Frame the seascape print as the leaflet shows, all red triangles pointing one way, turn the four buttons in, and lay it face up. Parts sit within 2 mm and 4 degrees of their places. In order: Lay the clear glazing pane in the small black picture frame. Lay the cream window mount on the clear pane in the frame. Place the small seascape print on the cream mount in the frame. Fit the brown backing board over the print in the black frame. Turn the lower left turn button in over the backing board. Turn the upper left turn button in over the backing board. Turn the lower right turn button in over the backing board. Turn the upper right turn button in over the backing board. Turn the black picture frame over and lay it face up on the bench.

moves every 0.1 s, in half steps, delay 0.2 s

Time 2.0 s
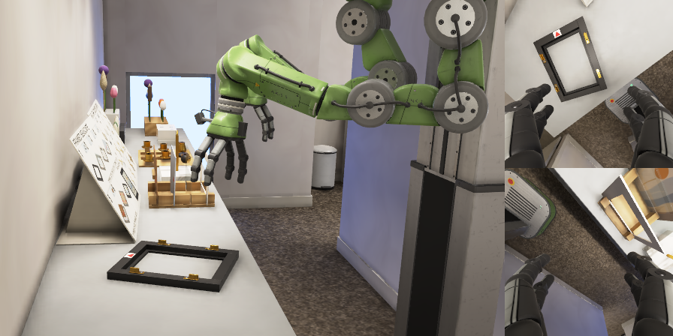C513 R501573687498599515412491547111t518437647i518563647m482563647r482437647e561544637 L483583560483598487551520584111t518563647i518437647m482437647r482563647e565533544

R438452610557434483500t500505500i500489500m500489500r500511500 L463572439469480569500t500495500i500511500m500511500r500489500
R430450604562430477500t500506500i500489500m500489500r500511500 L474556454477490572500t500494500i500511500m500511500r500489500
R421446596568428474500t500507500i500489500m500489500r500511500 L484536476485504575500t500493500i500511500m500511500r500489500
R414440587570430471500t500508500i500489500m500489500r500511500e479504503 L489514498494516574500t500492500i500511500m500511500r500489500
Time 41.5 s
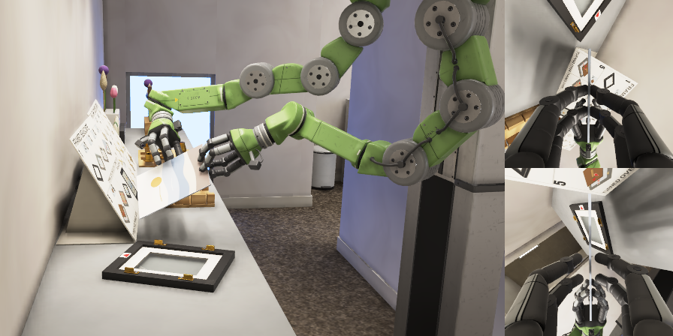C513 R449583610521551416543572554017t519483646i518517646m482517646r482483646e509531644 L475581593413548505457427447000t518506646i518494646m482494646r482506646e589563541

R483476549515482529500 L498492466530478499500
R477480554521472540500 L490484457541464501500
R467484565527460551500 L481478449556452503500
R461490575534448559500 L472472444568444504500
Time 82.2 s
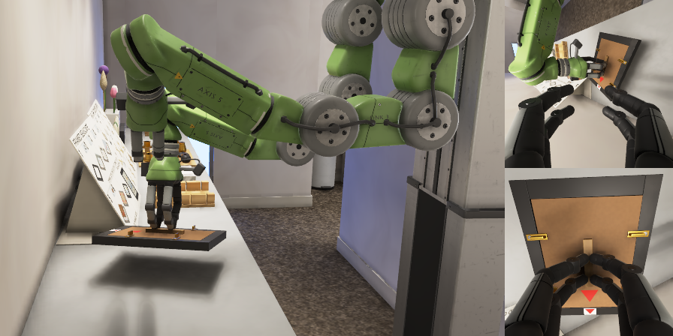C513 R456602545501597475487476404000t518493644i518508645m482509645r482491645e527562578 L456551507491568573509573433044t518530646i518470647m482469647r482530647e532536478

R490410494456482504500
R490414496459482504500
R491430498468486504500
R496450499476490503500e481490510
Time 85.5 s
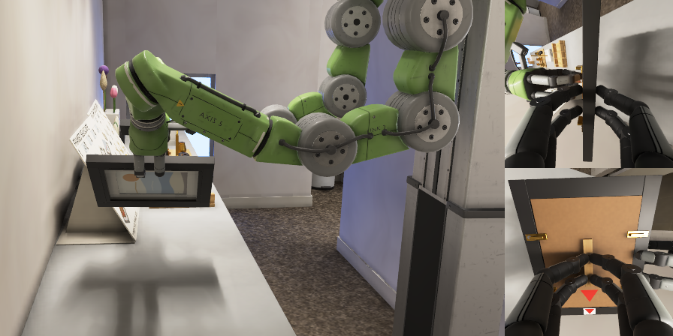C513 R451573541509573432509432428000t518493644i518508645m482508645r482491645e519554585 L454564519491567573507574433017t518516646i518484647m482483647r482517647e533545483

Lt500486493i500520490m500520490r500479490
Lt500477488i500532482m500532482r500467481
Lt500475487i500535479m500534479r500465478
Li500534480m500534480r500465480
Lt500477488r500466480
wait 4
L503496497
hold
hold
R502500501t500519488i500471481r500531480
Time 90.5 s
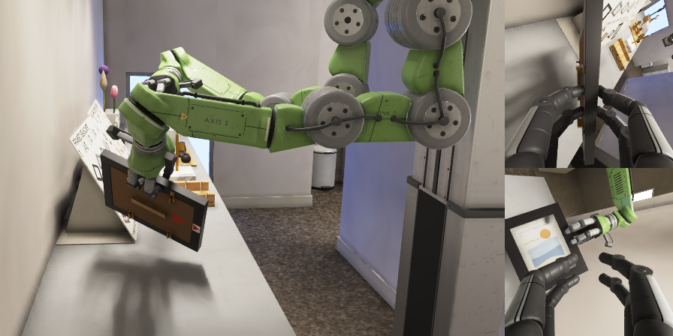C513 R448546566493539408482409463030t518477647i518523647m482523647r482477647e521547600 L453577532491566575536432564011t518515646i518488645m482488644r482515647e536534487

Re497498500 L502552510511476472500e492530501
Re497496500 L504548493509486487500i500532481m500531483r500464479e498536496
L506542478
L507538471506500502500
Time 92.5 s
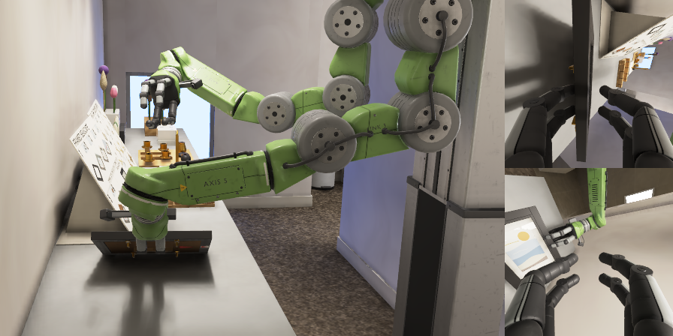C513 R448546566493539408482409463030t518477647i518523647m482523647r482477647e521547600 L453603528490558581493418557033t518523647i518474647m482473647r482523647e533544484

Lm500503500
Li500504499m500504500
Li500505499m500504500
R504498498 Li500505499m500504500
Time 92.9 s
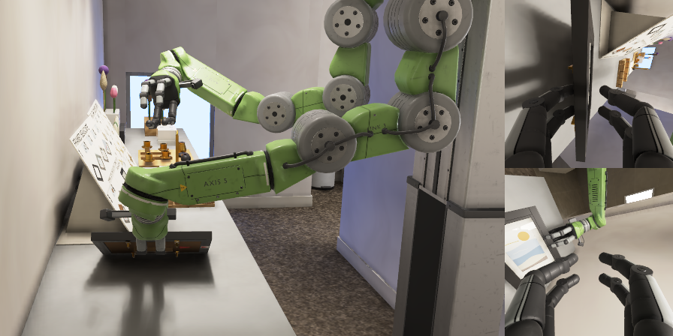C513 R448546566493539408482409463030t518477647i518523647m482523647r482477647e521547600 L453603528490558581493418557033t518523647i518473647m482473647r482523647e533544484

hold
Li500504500m500503500
hold
hold
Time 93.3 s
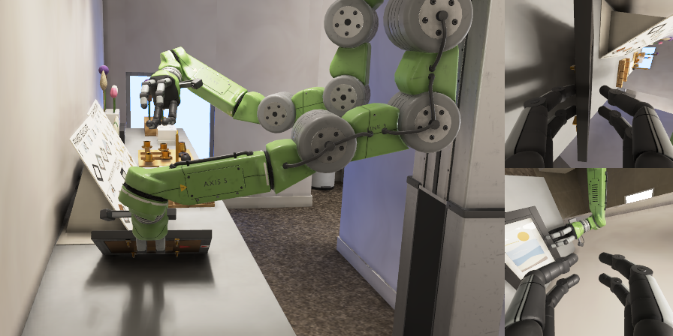C513 R448546566493539408482409463030t518477647i518523647m482523647r482477647e521547600 L453603528490558581493418557031t518523647i518476647m482476647r482523647e533544484

Rt500495500i500505500m500505500r500495500 L502508494489500501500t500506500i500497499m500496499r500506499
Rt500489500i500511500m500511500r500489500 L502522491477500499500t500510500i500491499m500489499r500510499
Rt500485500i500516500m500515500r500484500 L504532493469500496500i500490499m500488500r500509500
Rt500483500i500518500m500517500r500482500 L505540491464500495500i500492499m500491500
Rt500486500i500515500m500515500r500485500 L504546490463500497500i500496499m500495500
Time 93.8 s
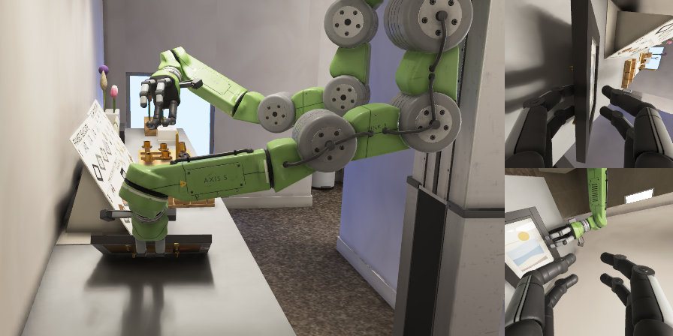C513 R448546566493539408482409463040t518472647i518527647m482528647r482472647e521547600 L453606527490564576492423564040t518528647i518472647m482472646r482528646e533544485

L502548491463500497500
L502542494466500497500i500501500
L502534494470500498500i500503500m500501500
L504528495473500498500i500504500m500502500
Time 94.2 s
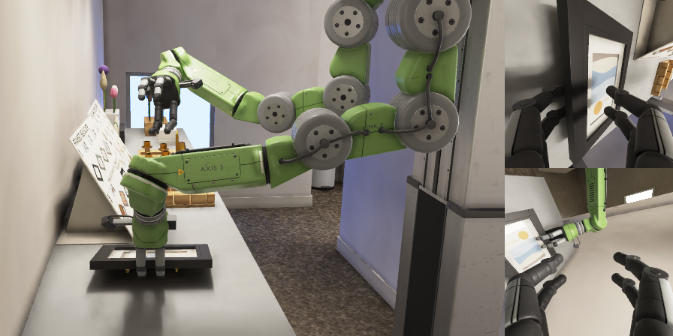C513 R448546566493539408482409463076t518453647i518546647m482546647r482454647e521547600 L453616525493582557490443582054t518533647i518463646m482462647r482533647e532544489

L502522494476500497500i500504500m500503500
L503512487480500499500i500505500m500503500
L504502480484498500500t500504500i500501500m500499500r500504500
L504480477494500500500t500510500i500493500m500492500r500510500
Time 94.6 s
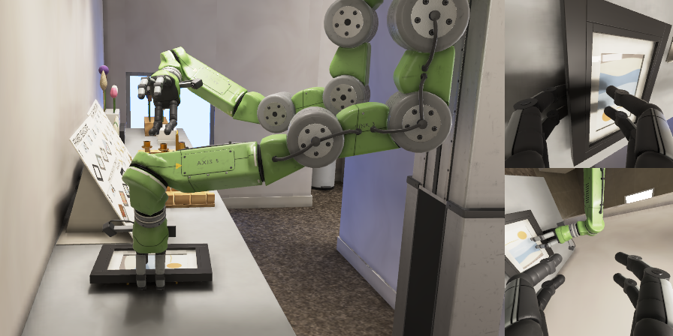C513 R448546566493539408482409463079t518453647i518547647m482547647r482453647e521547600 L454624523496592539489461591053t518533647i518464646m482463647r482533647e530543492

L507462477506500500500t500514500i500486500m500487500r500514500
L507440477514500502500m500490500
L506422478517500502500
L503404484513500501500
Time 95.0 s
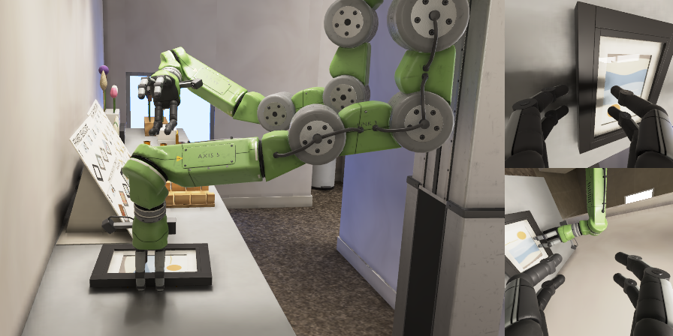C513 R448546566493539408482409463079t518453647i518547647m482547647r482453647e521547600 L454620519496594535488465593067t518542647i518459647m482457647r482541647e532542491

L502398491507500501500e507466492
L503414497e501474496
Re497504500 L503442500e496484499
L503470500e493492499
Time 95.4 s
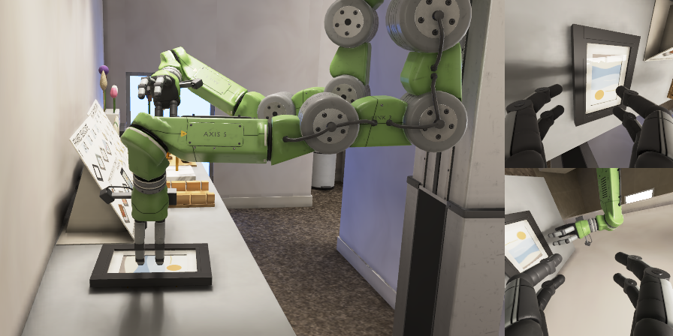C513 R448546566493539408482409463079t518453647i518547647m482547647r482453647e521547600 L454601516494590543489457589079t518547647i518452646m482452647r482547647e536536488

Le493498499
L501496498
hold
hold
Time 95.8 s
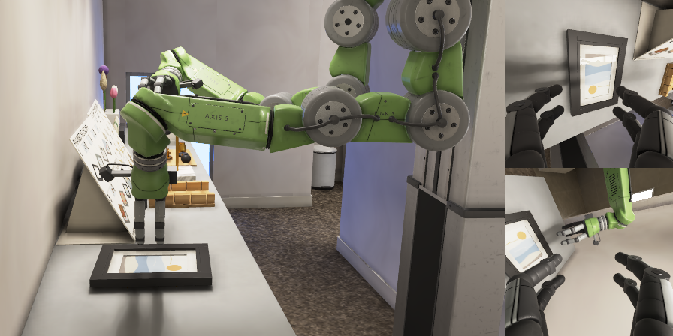C513 R448546566493539408482409463079t518453647i518547647m482547647r482453647e521547600 L455593516494590543489456589079t518548647i518452646m482452647r482547647e536534488

hold
hold
hold
hold
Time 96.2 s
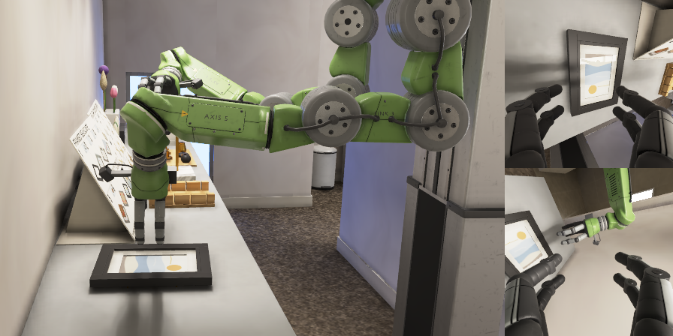C513 R448546566493539408482409463079t518453647i518547647m482547647r482453647e521547600 L455593516494590543489456589079t518548647i518452646m482452647r482547647e536534488

hold
hold
hold
hold
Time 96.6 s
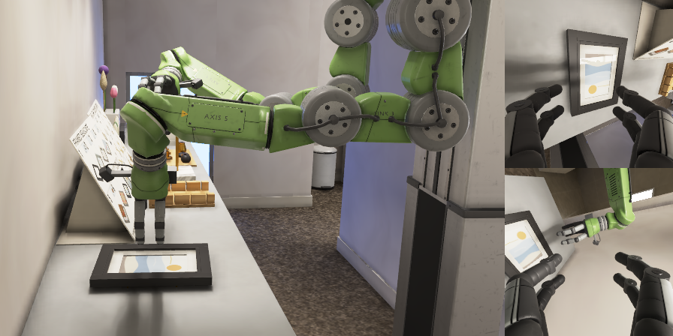C513 R448546566493539408482409463079t518453647i518547647m482547647r482453647e521547600 L455593516494590543489456589079t518548647i518452646m482452647r482547647e536534488

done
